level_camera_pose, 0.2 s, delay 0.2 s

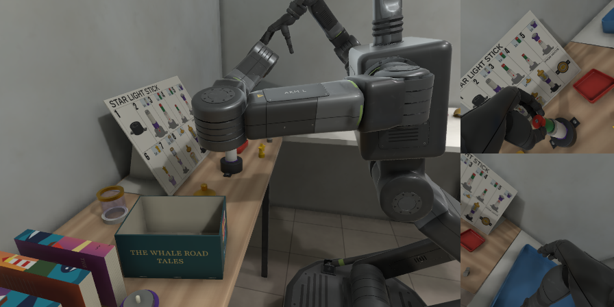R 182 81 1214, 0 100 0, -96 0 29, 96, tips 15 -12 123, 21 106 124, 4 106 125, -13 107 122, -28 104 102. L -10 265 843, -1 100 2, 89 2 -45, 17, tips 14 -29 124, 24 -59 125, 6 -63 125, -10 -43 56, -22 -42 51. Base. Camera 415, -1 39 92, 100 3 0
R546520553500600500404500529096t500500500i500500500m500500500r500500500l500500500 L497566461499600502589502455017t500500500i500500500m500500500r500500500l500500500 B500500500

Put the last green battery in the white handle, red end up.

L497572461499600502589502455002t502480493i498511496m500509497l501501500
